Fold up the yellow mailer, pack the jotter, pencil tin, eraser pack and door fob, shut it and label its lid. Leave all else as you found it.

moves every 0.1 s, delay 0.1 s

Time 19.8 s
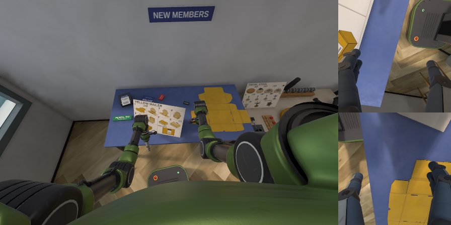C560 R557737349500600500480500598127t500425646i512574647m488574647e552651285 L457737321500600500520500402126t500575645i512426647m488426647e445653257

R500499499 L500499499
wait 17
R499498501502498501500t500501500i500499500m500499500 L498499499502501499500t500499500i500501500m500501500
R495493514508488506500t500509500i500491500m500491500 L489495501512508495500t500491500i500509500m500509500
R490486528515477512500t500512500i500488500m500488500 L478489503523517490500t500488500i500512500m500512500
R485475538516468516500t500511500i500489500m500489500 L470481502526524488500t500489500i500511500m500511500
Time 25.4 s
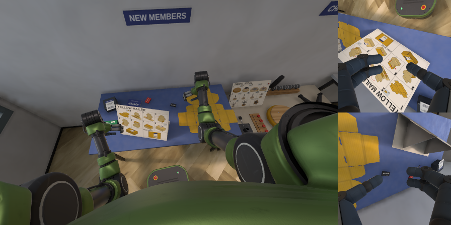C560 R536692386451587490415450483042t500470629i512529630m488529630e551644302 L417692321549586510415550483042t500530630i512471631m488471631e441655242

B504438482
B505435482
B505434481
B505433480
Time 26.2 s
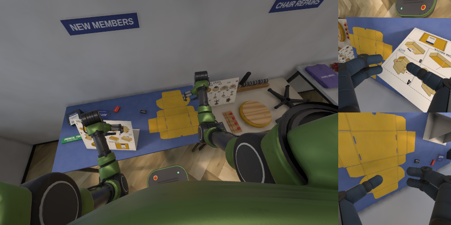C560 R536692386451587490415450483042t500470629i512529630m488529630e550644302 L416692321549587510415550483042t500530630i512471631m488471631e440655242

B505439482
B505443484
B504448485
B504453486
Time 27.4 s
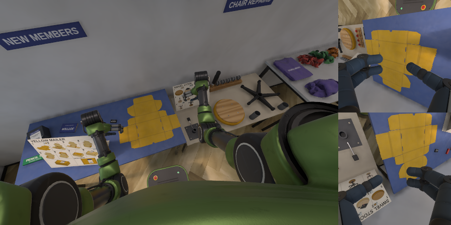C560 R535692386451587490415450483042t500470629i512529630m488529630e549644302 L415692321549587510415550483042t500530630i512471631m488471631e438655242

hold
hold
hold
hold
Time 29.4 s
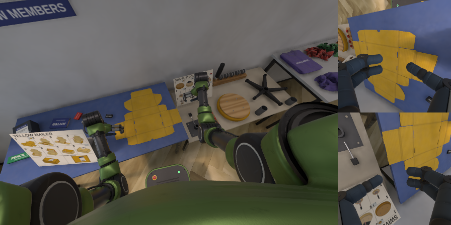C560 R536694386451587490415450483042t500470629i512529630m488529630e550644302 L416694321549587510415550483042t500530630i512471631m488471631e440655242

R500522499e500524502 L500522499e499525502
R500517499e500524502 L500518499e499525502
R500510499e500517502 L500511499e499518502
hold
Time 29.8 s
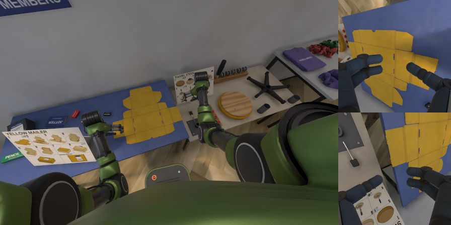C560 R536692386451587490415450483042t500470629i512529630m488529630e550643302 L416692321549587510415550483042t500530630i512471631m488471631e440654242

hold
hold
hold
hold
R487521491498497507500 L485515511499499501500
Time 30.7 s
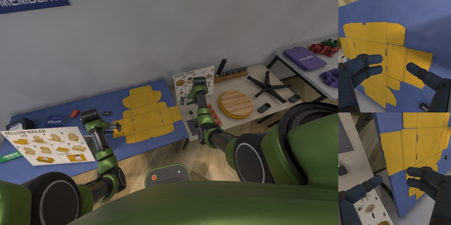C560 R528703382441579484423439480042t500470629i512529630m488529630e550645301 L407700328548587509415549480042t500530630i512471631m488471631e435654251

L456539528503494500500
L469526518
R500500498
L496503501501499501500
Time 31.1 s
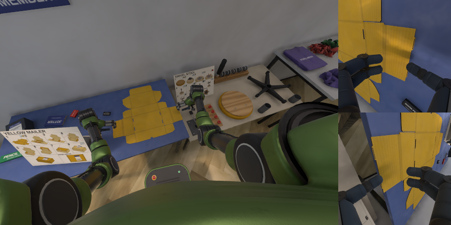C560 R521713377433572480431430480042t500470630i512529630m488529630e550645299 L392714338549586513417550476042t500530630i512471631m488471631e426650263

hold
hold
R499509499 L503510500
R497518499 L505519501
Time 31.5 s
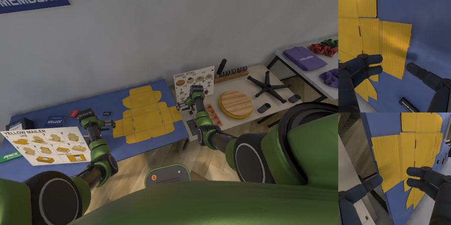C560 R521713377433572480431430480042t500470630i512529630m488529630e550645300 L391715339548587514417550475042t500530630i512471631m488471631e425650263

R497520498 L505522501
R497515498 L504517500
L502510500
hold
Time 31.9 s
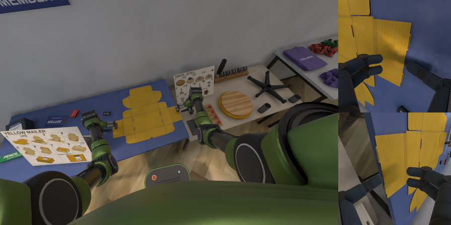C560 R520720377433572480431430480042t500470630i512529630m488529630e549645301 L392722339548587514417550475041t500529629i512471631m488471631e426649263

L502502499t500502501
Lt500503502
Lt500504502
hold
R497501499 L505501500t500505502
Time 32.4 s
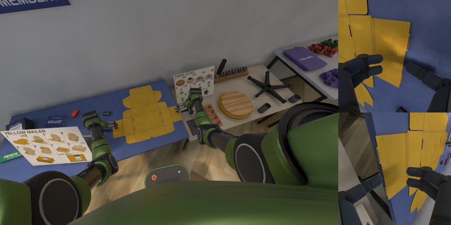C560 R520720377433572480431430480042t500470630i512529630m488529630e549645301 L392722339547587514417549475040t500528628i512471631m488471631e426649264

R494501498 L508500501
R491501497 L511500502t500505502
R491499496 L511500502
R493495497 L509496501t500504502
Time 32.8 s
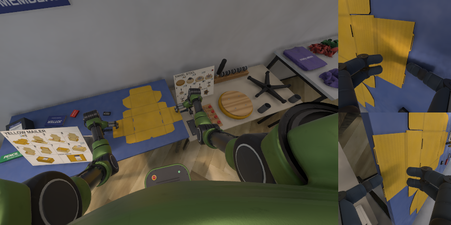C560 R518721377433572480431430480042t500470630i512529630m488529630e549645301 L394722340547587514416549475042t500530629i512471631m488471631e426650263

R496489498 L506491500
R496485498 L505487499t500501502
R496483498t500502500 L505484500t500498501
R494482497 L506481501t500496500
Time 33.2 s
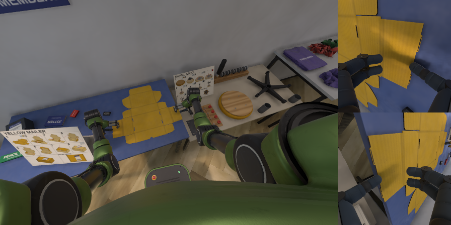C560 R517717376434572480431431480044t500468630i512529630m488529630e548646299 L396719340547587514417549475049t500537632i512471631m488471631e427650262

R493481496t500503499 L508480501t500494499
R490481496t500504499 L511481502t500492498
R488482495 L514482503t500491498
R486483495t500504500 L516483504t500490497
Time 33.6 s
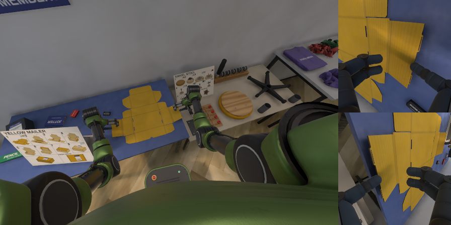C560 R515710376434572480430431480044t500468629i512529630m488529630e547647297 L398712341547587514416549475049t500536631i512471631m488471631e429650262

R484485494 L517484504t500489497
R483486494 L519487504t500490497
R485489494t500502501 L518490504t500492498
R499493499 L503494499t500495500
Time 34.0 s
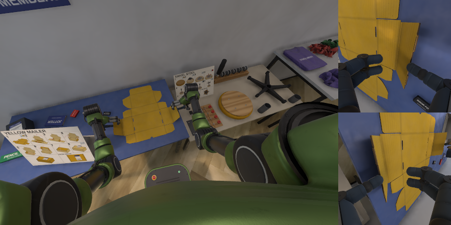C560 R510705375434572480430431480041t500472629i512529630m488529630e546647296 L402706343547587514416549475039t500527628i512471631m488471631e430651262

R513497506501500501500t500500501 L487497497501500497500t500498501
R510498519505500502500 L480496508507500492500t500503502
R496498531509500503500t500498500 L484494524513501486500t500505502
R482500537512500504500 L491496537517502485500t500505501
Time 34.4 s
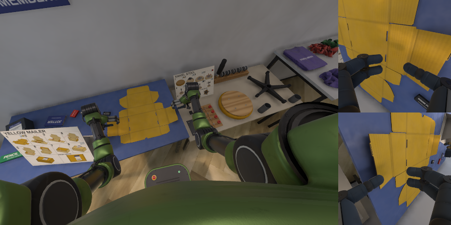C560 R511704378433572483432431477040t500472630i512529630m488529630e546646299 L399705344552584518419555478038t500526629i512471631m488471631e426649264

R476505537514500504500 L496500542518502488500
R473511534514500504500 L501507544517501495500t500502500
R471516530513500504500 L507514543515500500500
R470523521509500503500 L515523537511499502500
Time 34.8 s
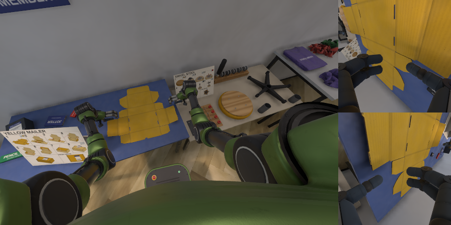C560 R503706391429570493435432466042t500470630i512529630m488529630e544642305 L398706360563571532427568493042t500530629i512471631m488471631e422646270

R471527514 L520528529
R480521506502501500500 L515522518
L508511508
R498502499
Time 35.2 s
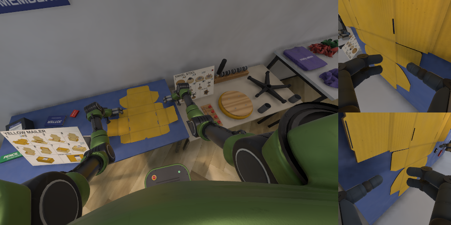C560 R494714397428569497437432462042t500470630i512529630m488529630e540638310 L403714369562569537426568497042t500530629i512471631m488471631e422644274

hold
hold
hold
hold
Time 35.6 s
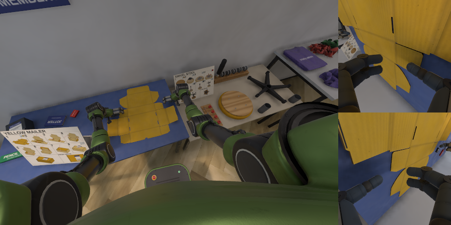C560 R493715397428570498436433462042t500470630i512529630m488529630e540638310 L404714370561569538426567497042t500530629i512471631m488471631e422644275

R493504496500501500500 L493504500500501500500
R485508493500502500500 L486508501500502500500
R479511491500502500500 L480511501500503500500
R478511491500502500500 L480511501
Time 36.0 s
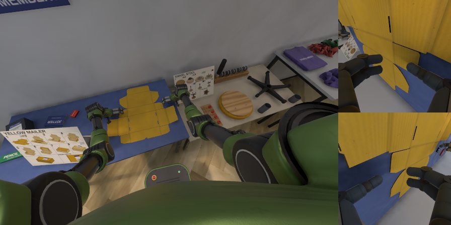C560 R490717396428570499436433463042t500470630i512529630m488529630e538639310 L400716370562569537426567498042t500530629i512471631m488471631e419641278

R483511493 L488510501500502501500
R489509495500501500500 L499509501
R492505497 L507505501
R492503496 L512503501
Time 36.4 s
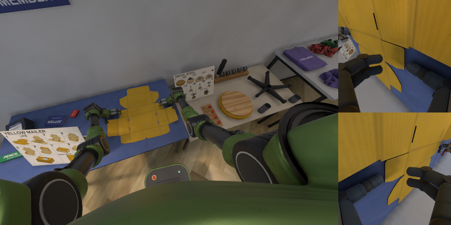C560 R484720394428570500435433464040t500472629i512529630m488529630e536638310 L397720371563570535426567500041t500529629i512471631m488471631e417638282

R490502495t500497501 L513502501t500502501
R490501496 L512501501
R493499496t500496502 L509498501
R495496497t500496502 L507496500t500503502
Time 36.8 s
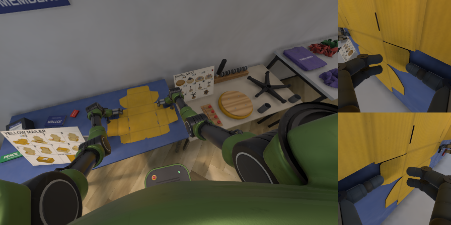C560 R481720394429570501434434464041t500471628i512529630m488529630e534638310 L399720372562570536425566500042t500530629i512471631m488471631e418640281

R496492497t500497502 L506492500
R495487497 L506487500
R494483497t500501501 L508483501t500497500
R493480497t500504500 L510480501
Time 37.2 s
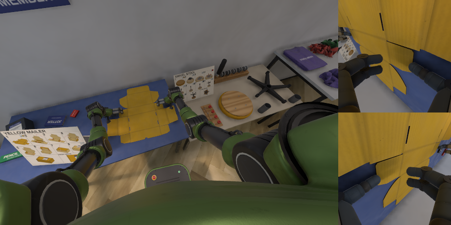C560 R480717393429570501434434465048t500464630i512529630m488529630e535639307 L401717372562570535425566499047t500535631i512471631m488471631e419641279

R491480496t500506500 L512480501t500494499
R488481495t500508499 L515481502t500493499
R485483495t500509499 L517484502t500492499
R486487495t500509499 L515488502t500492499
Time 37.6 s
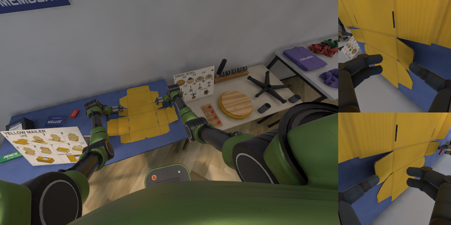C560 R478710393429571501434434464047t500465630i512529630m488529630e534640306 L403710373561571536425566499045t500533630i512471631m488471631e421642278

R498496497t500507499 L501493497
R512506500t500504500 L489496493499500498500t500501503i500496502m500496502
R519515503 L506497491495499501500t500513515i500487513m500487513
R519519503t500498500 L535497491491498505500t500513514i500489513m500489513
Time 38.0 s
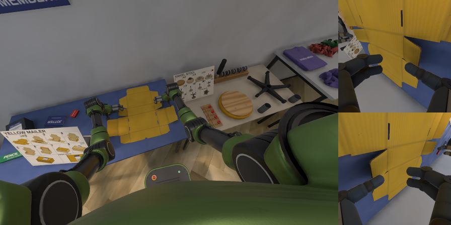C560 R479709392429570500435433464039t500474629i512529630m488529630e535640306 L402707372562570535425566499043t500529631i512469632m488469632e422643277

R513525501t500496500 L561501491489498507500t500510509
R509527500 L569504490489498508500t500506503i500497503m500497503
R505519500 L569507491490498509500i500499501m500499501
R502509500 L567509491491498509500
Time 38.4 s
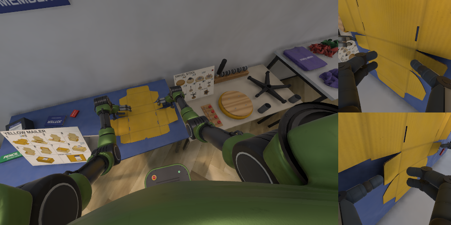C560 R482717393428569500435433464042t500471629i512529630m488529630e536639308 L419708370556578528421560490066t500541643i512459644m488459644e430646274

L567511491493499509500t500501500
L563512491494499508500
Rt500500501 L544513493496500506500
L521514496
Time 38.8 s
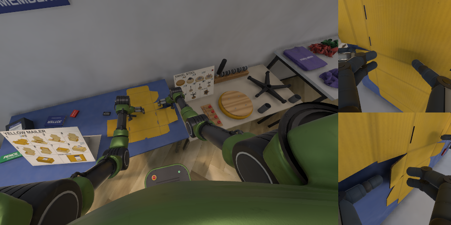C560 R483720393428570500435433464042t500470629i512529630m488529630e535638309 L445712366544587520414548482069t500543643i512458644m488458644e442648272

L505516499
R498499499 L500516500
R489499496 L499511499
R480498494
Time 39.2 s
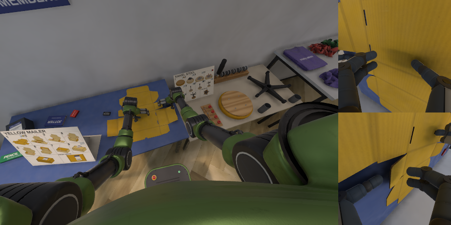C560 R482720394428570500435433464042t500470630i512529630m488529630e535638310 L448717366542588519413546482065t500540642i512458644m488458644e442648273

R476492494 Lt500506501
R476485494 L502507499
R478480494 Lt500509502
R478479494 Lt500510502
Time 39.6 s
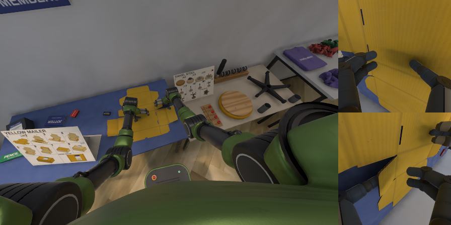C560 R474716392428570500435433464042t500470630i512529630m488529630e532639308 L447717366542589519413545482063t500538642i512458644m488458644e442648274

R477482494 Lt500511502
R474487493t500500499 Lt500512502
R472493493 Lt500512502
R471499492 Lt500513502
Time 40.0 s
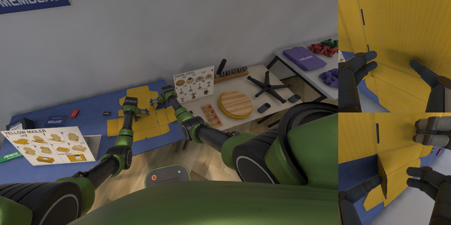C560 R467711390428570500435433464043t500469630i512529630m488529630e529639307 L447717367541589519412545481064t500539642i512458644m488458644e442647274

R473506493t500501500 Lt500514501
R475513493 Lt500514501
R479519495 Lt500515501
R482522495t500501500 Lt500515501
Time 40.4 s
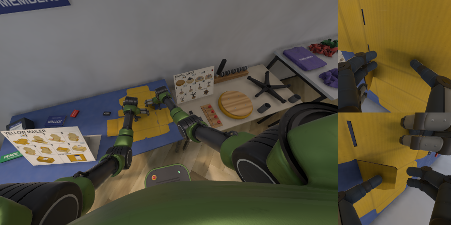C560 R456713387428570500435433464043t500469629i512529630m488529630e523635309 L447717367541589519412545481065t500540643i512458644m488458644e442647274

R489516497t500501500 Lt500516501
Lt500517501
hold
Rt500499501 Lt500518501
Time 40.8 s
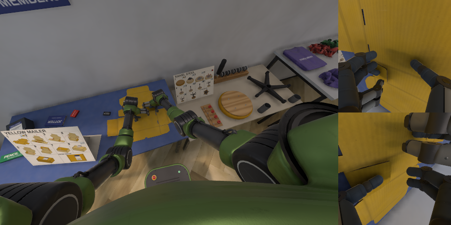C560 R452718386428570500435433464041t500471629i512529630m488529630e520633312 L447717367541589519412545481066t500540643i512458644m488458644e442647274

R500501500 Lt500518501
R501499501 Lt500519500
R507487502t500498501
R515474504 Lt500519500
R523467506t500498501 Lt500520500
